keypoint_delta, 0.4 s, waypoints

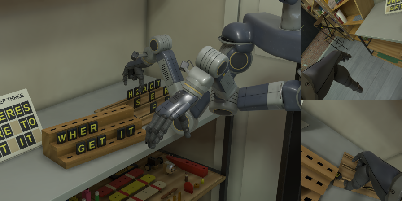R -57 663 1896, -7 100 6, -69 -9 72, 47, tips 15 5 122, 15 91 125, 7 44 74, -10 40 66, -21 39 59. L 61 582 1243, 0 100 0, 91 0 42, 96, tips 15 12 123, 21 -106 124, 4 -106 125, -13 -107 122, -28 -104 102. Base. Camera 843, 1 36 93, 100 -2 0

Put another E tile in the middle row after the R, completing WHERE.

R499530520474499504506501486t500513487i500487490m500500498r500500499l500500499 L500500500500500500500500500 B500500500
